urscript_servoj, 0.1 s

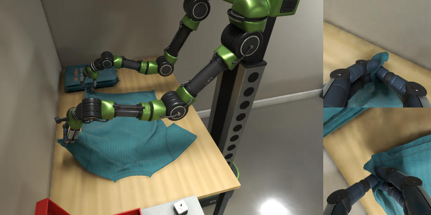R joints 4 21 88 -9 -50 -161, 732 -268 906, 36 3 -93, -89 30 -33, 0, tips 0 -5 144, 12 5 147, -12 4 145. L joints 3 40 68 39 -69 95, 827 195 976, 52 5 -85, 31 -94 13, 0, tips 0 5 144, 12 -6 146, -12 -7 145. Torso joints 609. Base. Camera 627 953 1716, -22 -74 -64, -96 28 1
servoj([0.0647, 0.3700, 1.5402, -0.1497, -0.8716, -2.8183]) # right
rq_move(255) # right
set_thumb([0.000, -0.005, 0.144]) # right
set_index([0.012, 0.005, 0.147]) # right
set_middle([-0.012, 0.004, 0.145]) # right
servoj([0.0480, 0.6978, 1.1932, 0.6888, -1.2030, 1.6498]) # left
rq_move(255) # left
set_thumb([0.000, 0.005, 0.144]) # left
set_index([0.012, -0.006, 0.146]) # left
set_middle([-0.012, -0.007, 0.145]) # left
set_torso([0.609])
set_base([0.000, 0.000, 0.0000])

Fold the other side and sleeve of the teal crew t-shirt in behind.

servoj([0.0630, 0.4052, 1.4746, -0.1544, -0.8695, -2.8170]) # right
set_thumb([0.000, 0.024, 0.124]) # right
set_index([0.012, -0.023, 0.130]) # right
set_middle([-0.012, -0.020, 0.132]) # right
servoj([0.0446, 0.7245, 1.0768, 0.7093, -1.1366, 1.5932]) # left
set_thumb([0.000, -0.025, 0.124]) # left
set_index([0.012, 0.020, 0.131]) # left
set_middle([-0.012, 0.014, 0.133]) # left
